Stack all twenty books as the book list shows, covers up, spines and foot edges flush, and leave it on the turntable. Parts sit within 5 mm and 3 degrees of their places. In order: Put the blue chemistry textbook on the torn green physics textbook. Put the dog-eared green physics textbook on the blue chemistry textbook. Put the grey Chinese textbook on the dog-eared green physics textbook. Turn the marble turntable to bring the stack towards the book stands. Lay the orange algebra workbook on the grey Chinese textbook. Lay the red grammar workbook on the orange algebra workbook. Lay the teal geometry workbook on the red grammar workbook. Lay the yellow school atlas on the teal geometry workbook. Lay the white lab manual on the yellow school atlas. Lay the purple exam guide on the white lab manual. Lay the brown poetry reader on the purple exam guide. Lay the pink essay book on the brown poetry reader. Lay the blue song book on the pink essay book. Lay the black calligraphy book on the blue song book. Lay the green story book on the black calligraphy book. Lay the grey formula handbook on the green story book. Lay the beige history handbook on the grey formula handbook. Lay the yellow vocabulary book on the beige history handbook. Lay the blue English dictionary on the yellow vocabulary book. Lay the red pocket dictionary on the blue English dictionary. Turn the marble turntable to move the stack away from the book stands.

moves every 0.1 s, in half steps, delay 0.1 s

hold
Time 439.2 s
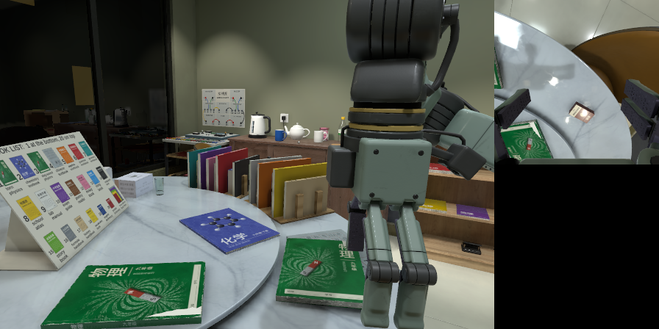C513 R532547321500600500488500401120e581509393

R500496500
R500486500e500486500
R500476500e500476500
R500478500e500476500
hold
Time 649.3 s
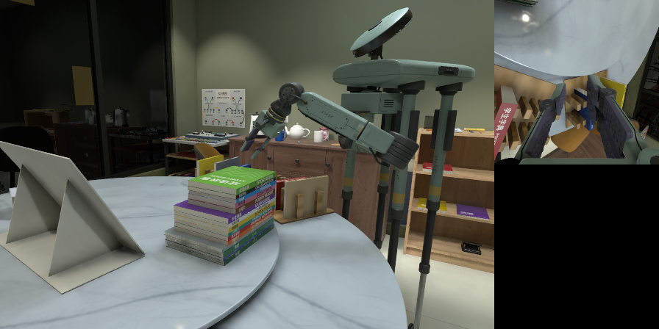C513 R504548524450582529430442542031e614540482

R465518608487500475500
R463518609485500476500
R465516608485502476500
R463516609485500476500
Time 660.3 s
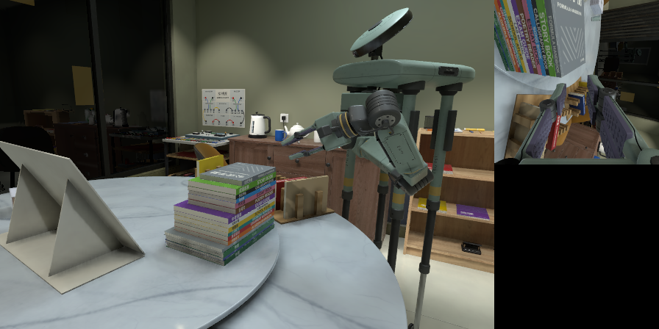C513 R534536464427547549464412532030e630560486

R538526566471514472500e535470502
R534526563473514471500e545456503
R532528564473514471500e545444503
R531528563471514472500e546432505
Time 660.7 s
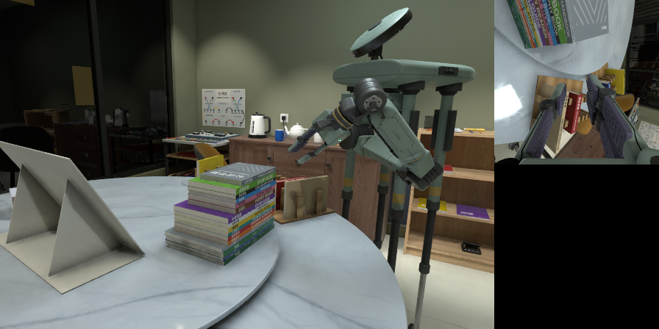C513 R541542477443569544453428551030e638555486

R529526562472514474500e535438506
R529526562474514473500e528434505
R526526561474514473500e520424507
R525528559473514471500
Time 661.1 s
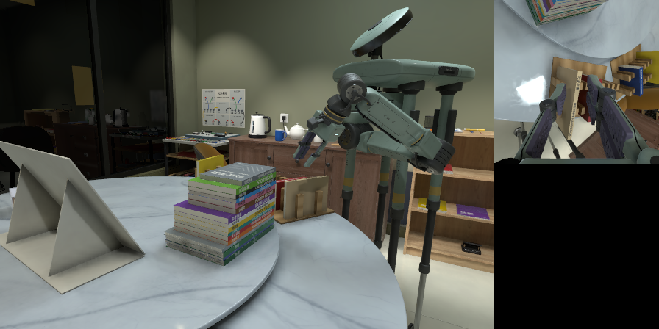C513 R547547490461586533447450568030e645542488

R521524557472514474500e500432504
R520526553472514474500e498420508
R518526550472514474500e489418508
R513526545475514475500e475432504
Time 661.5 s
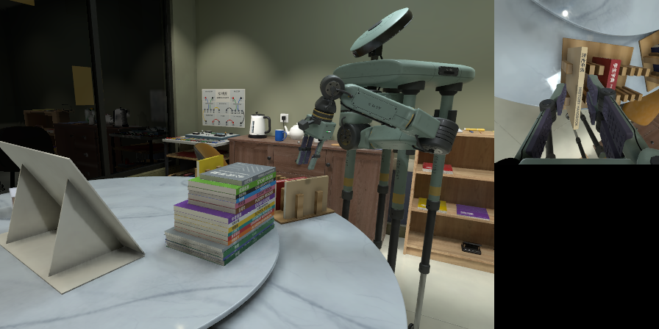C513 R552553502482597517447476581030e647527489

R508522536479512477500e466448500
R505520527482508483500e465464498
R503512514490504490500
hold
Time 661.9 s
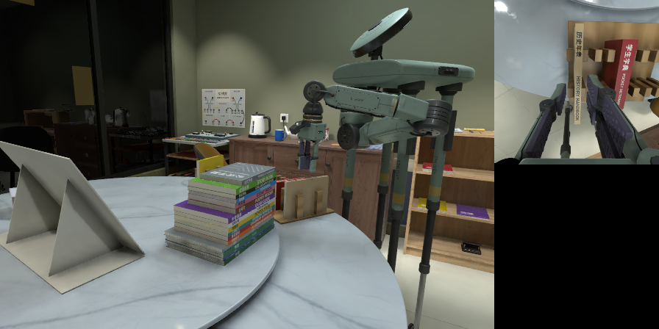C513 R554558510498600502452498587030e641516489

R499500498500500500500
hold
R500502500
R501518502
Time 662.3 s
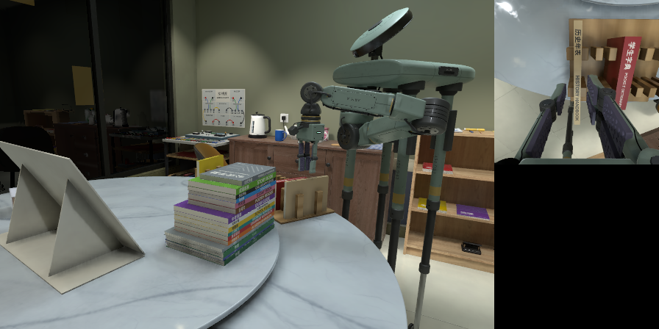C513 R554559510500600500452500588030e640515489

R499534503
R498542501
R498542501
R500534500
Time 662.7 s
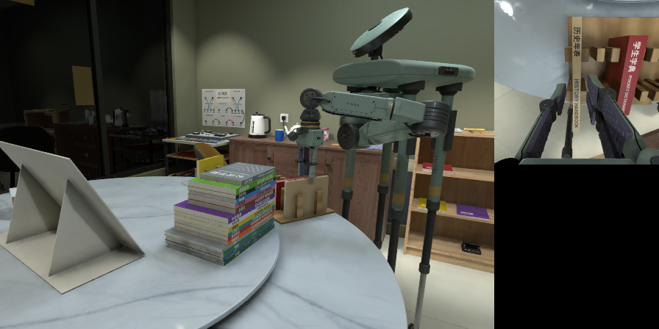C513 R554565510500600500452500588030e640517489

R500526500
R500514500
hold
hold
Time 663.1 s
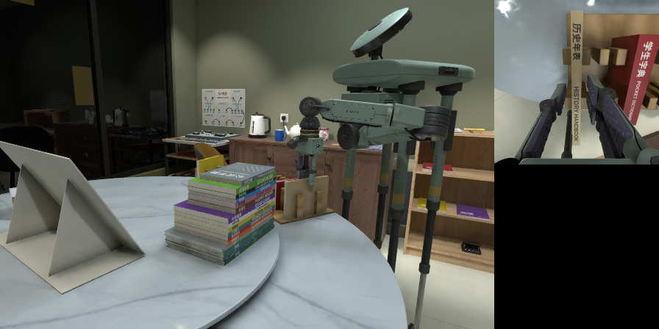C513 R553570510500600500452500588030e640520488

R500500500500502500470
hold
hold
hold
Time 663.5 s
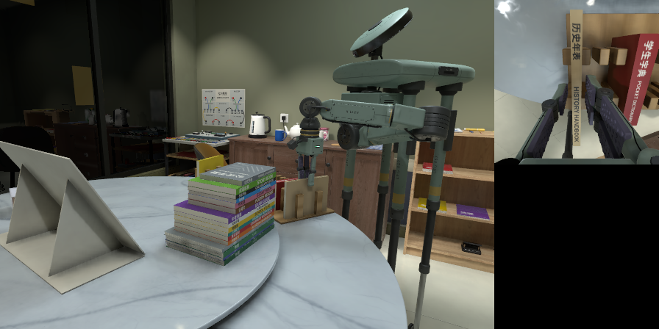C513 R554570510500600500453500588018e640520488

hold
hold
hold
hold
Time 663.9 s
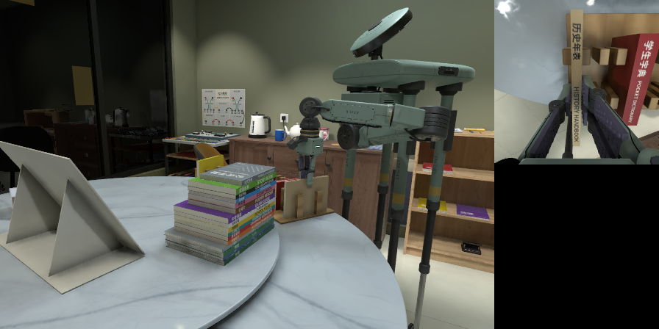C513 R553570510500600500453500588012e640520488

R500492500
R500462500
R500428500
R500400500
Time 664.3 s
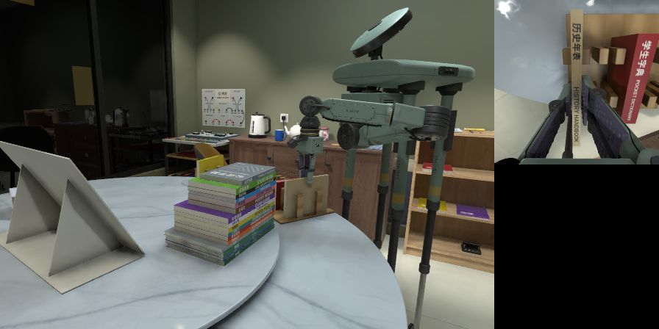C513 R554568510500600500453500588012e640519488

R501396497503498501500
R501408486509496509500
R503430471517494516500
R501450459523492522500e542512511
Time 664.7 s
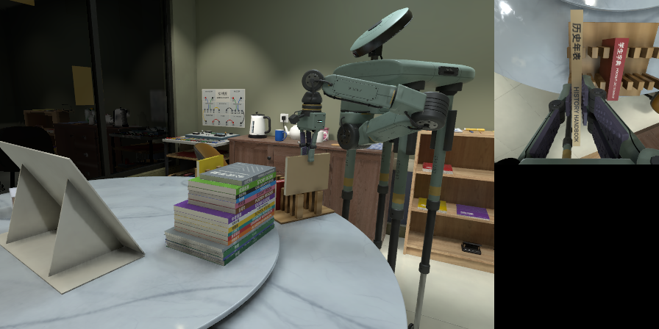C513 R554548509498600502452497587012e640511491

R496460450526490522500e543510513
R492464447525488525500
R489464447526488527500
R486464444526490527500
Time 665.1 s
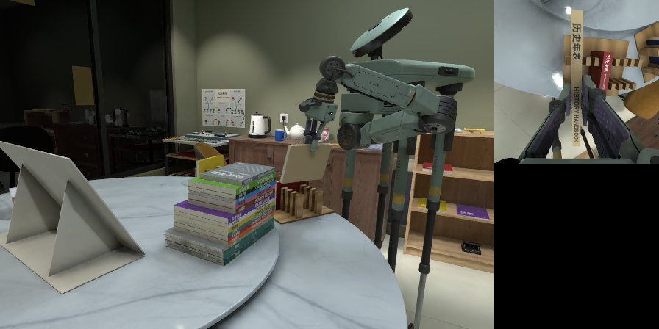C513 R553537499478595521448470580012e649517492

R483464443528490526500
R480466445527490524500
R478464446528490526500
R476468447526488527500
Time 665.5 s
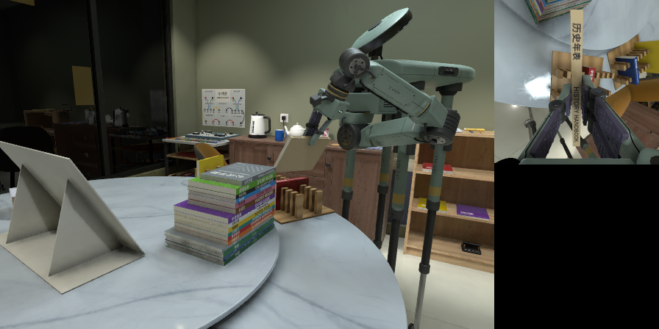C513 R550531488462586535450449570012e648523490

R473474446526488527500
R472488447527490524500
R467502447528490526500
R464514451528488526500
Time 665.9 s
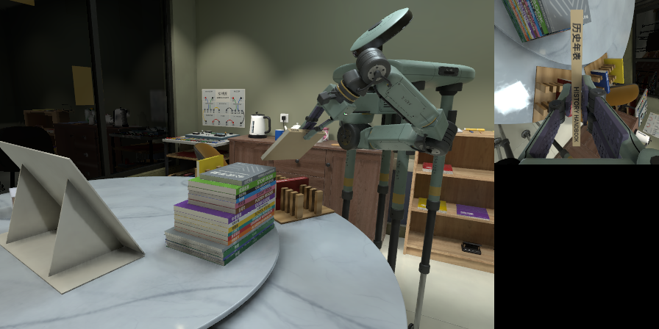C513 R545526477445569547457428555012e645531488

R464516451528488526500
R461518453525490525500
R458520452526490527500
R455518454528488526500
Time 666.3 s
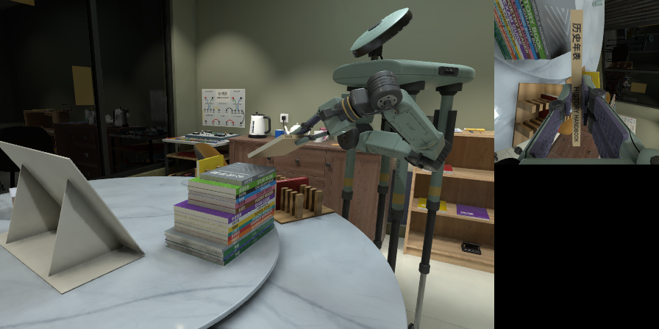C513 R537529467430548553468413536012e640543486

R454516457528488526500
R449518457528488526500
R450518461525490525500
R455514467523492522500
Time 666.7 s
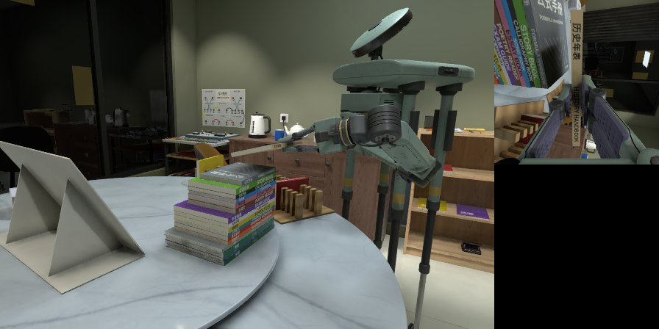C513 R527533458419524554483403517012e633555485

R464510476518492517500
R479504486
hold
R500498500501500502500
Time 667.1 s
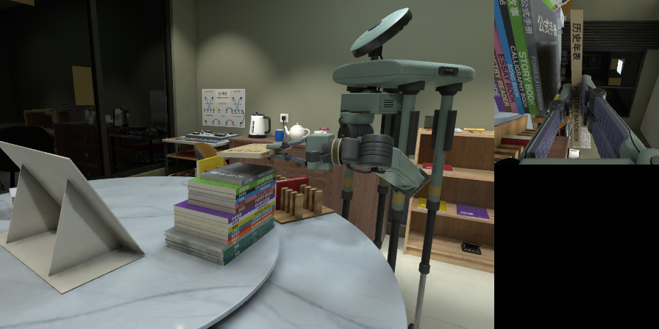C513 R520536452415507552494400503012e627562486

hold
R499502498
R491516491502500504500
R481534481504500507500
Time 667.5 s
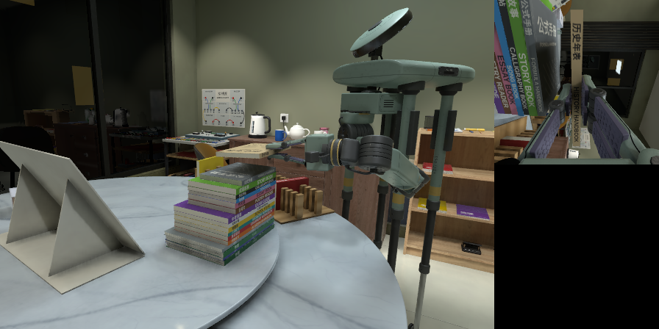C513 R520536452415507552494400503012e626563486

R475548475505500509500
R476548477505500509500
R485540485
R492534493501500502511
